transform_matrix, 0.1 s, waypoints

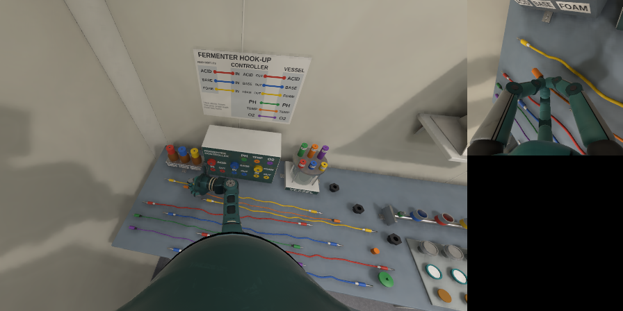R 523 201 56, 24 63 -74, -26 -69 -67, 0, tips 0 -6 152, 6 4 153, -7 4 153. Base. Camera 106 0 850, 61 -1 -79, -1 -100 0
matrix: 0.936 -0.262 0.235 0.523 -0.352 -0.695 0.627 0.201 -0.001 -0.670 -0.743 0.056; gripper: 0.000; thumb: 0.000 -0.006 0.152; index: 0.006 0.004 0.153; middle: -0.007 0.004 0.153
base: 0.000 0.000 0.000

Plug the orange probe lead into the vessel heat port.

matrix: 0.936 -0.259 0.237 0.522 -0.351 -0.697 0.626 0.201 0.003 -0.669 -0.743 0.063; gripper: 0.023; thumb: 0.000 0.013 0.139; index: -0.021 -0.012 0.130; middle: 0.019 -0.011 0.131
